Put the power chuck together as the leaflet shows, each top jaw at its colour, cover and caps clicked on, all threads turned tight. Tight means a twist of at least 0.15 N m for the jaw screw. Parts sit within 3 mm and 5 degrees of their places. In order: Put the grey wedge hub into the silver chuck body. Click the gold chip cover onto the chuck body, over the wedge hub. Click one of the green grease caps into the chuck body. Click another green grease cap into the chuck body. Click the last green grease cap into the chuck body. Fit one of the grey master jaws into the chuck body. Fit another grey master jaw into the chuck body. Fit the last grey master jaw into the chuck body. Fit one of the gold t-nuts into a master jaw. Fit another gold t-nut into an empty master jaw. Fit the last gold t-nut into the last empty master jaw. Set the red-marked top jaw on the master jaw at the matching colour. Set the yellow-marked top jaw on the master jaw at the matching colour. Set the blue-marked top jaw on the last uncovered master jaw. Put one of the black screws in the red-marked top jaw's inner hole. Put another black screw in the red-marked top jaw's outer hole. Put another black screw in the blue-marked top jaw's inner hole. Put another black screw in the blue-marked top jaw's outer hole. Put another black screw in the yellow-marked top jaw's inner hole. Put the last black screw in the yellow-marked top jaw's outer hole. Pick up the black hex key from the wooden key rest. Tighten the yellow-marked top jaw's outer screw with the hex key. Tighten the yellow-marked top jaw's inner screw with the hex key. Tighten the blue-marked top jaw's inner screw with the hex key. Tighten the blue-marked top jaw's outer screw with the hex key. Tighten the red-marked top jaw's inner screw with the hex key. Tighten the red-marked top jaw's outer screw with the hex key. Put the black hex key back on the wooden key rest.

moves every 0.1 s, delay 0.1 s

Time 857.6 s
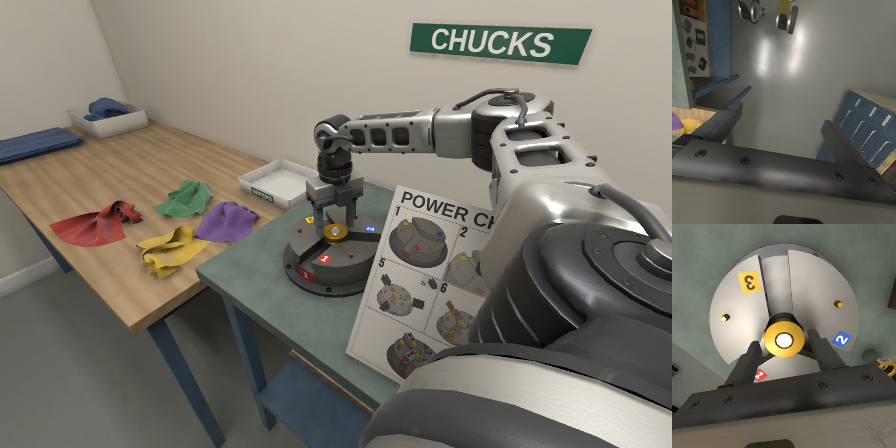C535 R501602390500600500587500550063e557533345 L410515238500600500440500420110e417480169 E447536

R547499508500497500500
R558501510500496500494
R563504510500496500500
R564506509500496500496
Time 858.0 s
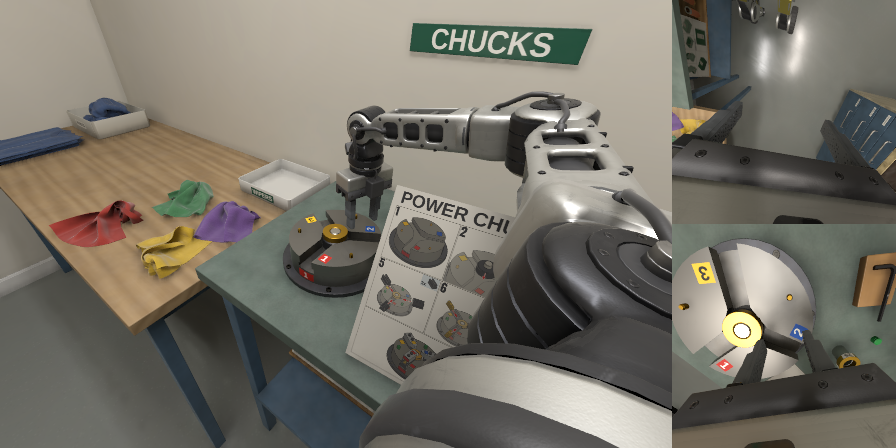C535 R518601393500600500585500553051e567534341 L410515238500600500440500420110e417480169 E447536

R563508508500496500500
R563507507500496499500
R563505505500496499500
R561505504500497500500
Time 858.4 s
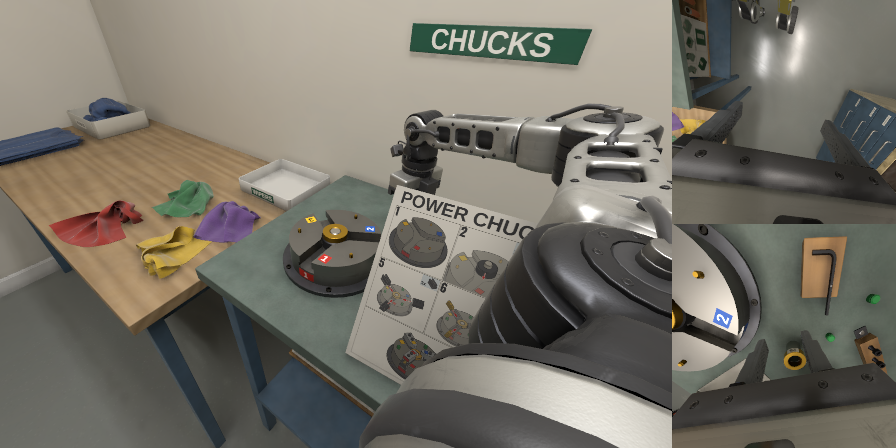C535 R546604397500600500581500558047e578535334 L410515238500600500440500420110e417480169 E447536

R548517503500497500500
R532530502
R516531501
R505524501
